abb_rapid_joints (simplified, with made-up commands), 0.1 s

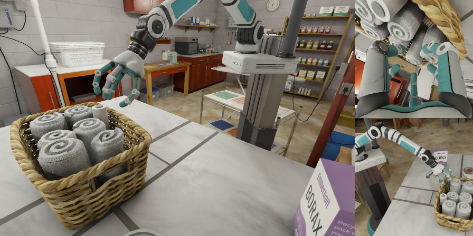R joints -40 53 67 3 21 -76, 696 540 283, 47 41 -78, -45 87 19, 71, tips 0 -44 146, 41 -13 146, 25 35 147, -25 35 147, -42 -13 146. Torso joints 986. Camera 537 1072 467, -7 -90 -43, -100 7 2
MoveAbsJ [-39.9,53.4,67.4,2.9,20.6,-76.0], v10, fine, tool0;
g_MoveTo 70.6;
Set_thumb [0.0,-43.7,146.3];
Set_index [40.9,-13.2,146.5];
Set_middle [25.1,34.8,146.7];
Set_ring [-25.4,35.1,146.8];
Set_little [-41.6,-13.4,146.1];
Set_torso [986.0];

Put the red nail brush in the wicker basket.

MoveAbsJ [-39.9,51.8,69.2,2.9,20.3,-76.1], v80, fine, tool0;
g_MoveTo 75.2;
Set_thumb [0.0,-47.7,146.3];
Set_index [44.9,-14.2,146.5];
Set_middle [28.1,37.8,146.7];
Set_ring [-27.4,38.0,146.8];
Set_little [-44.6,-14.4,147.1];
